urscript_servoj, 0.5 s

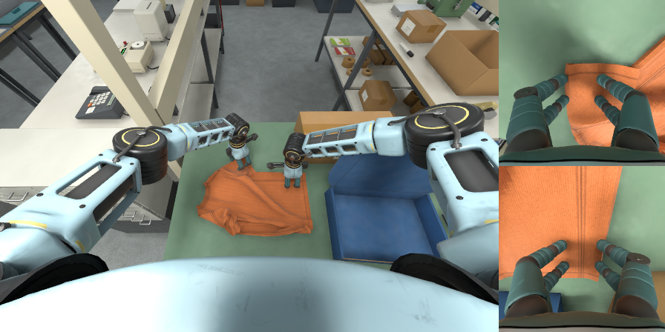R joints 81 26 -126 85 -101 55 -113, 446 -167 24, 0 -11 -99, 100 0 0, 40, tips 18 -28 131, 19 28 131, -19 28 131, -19 -28 131. L joints 67 1 -106 43 -95 62 -99, 528 44 22, 0 0 -100, -82 -57 0, 39, tips 18 28 131, 19 -27 131, -19 -28 131, -19 28 131. Torso joints 815. Base. Head 0 60. Camera 121 -1 697, 49 0 -87, 0 -100 0
servoj([1.4072, 0.4587, -2.2034, 1.4916, -1.7573, 0.9581, -1.9726]) # right
rq_move(163) # right
set_thumb([0.018, -0.028, 0.131]) # right
set_index([0.019, 0.028, 0.131]) # right
set_middle([-0.019, 0.028, 0.131]) # right
set_ring([-0.019, -0.028, 0.131]) # right
servoj([1.1636, 0.0250, -1.8420, 0.7455, -1.6644, 1.0905, -1.7358]) # left
rq_move(165) # left
set_thumb([0.018, 0.028, 0.131]) # left
set_index([0.019, -0.027, 0.131]) # left
set_middle([-0.019, -0.028, 0.131]) # left
set_ring([-0.019, 0.028, 0.131]) # left
set_torso([0.815])
set_base([0.000, 0.000, 0.0000])
set_head([0.0000, 1.0497])

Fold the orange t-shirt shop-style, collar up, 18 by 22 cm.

servoj([1.3917, 0.4572, -2.2022, 1.4732, -1.7555, 0.9420, -1.9857]) # right
rq_move(162) # right
set_index([0.019, 0.029, 0.131]) # right
set_middle([-0.019, 0.029, 0.131]) # right
set_ring([-0.019, -0.029, 0.131]) # right
servoj([1.1523, 0.0246, -1.8421, 0.7341, -1.6671, 1.0712, -1.7433]) # left
rq_move(164) # left
set_index([0.019, -0.028, 0.131]) # left
set_base([0.000, 0.000, 0.0001])
set_head([-0.0019, 1.0488])
